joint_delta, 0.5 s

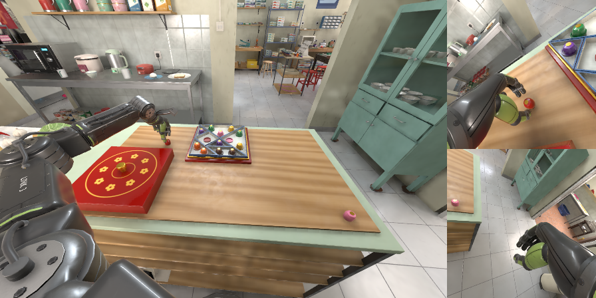R joints 103 105 -59 126 -88 96 -146, 289 -445 229, 0 0 -100, 97 -25 0, 15, tips 15 32 125, 21 62 125, 4 62 125, -12 62 122, -27 64 109. L joints 81 77 -78 79 65 -62 39, 522 574 57, 0 1 -100, -86 -52 0, 38, tips 15 -21 125, 24 -73 125, 7 -73 126, -10 -40 66, -22 -39 59. Torso joints 314. Base. Head 27 39. Camera 96 40 475, 70 36 -62, 46 -89 0

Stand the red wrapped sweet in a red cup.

R500500500500500500500499i500501500m500499500 L469496491490494539512486t500493500i500506500m500507500r500500500l500500499 B500500500 E500500
